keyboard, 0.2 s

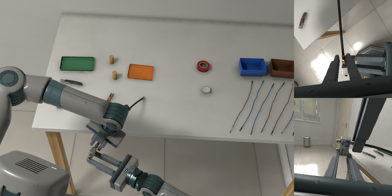R -157 1283 710, -87 8 49, 49 1 87, 24. L -140 1237 738, -30 94 16, 82 34 -45, 23. Camera 1383, 3 79 61, 100 -4 0

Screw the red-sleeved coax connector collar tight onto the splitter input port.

R> x24 L> r1 i2 j3
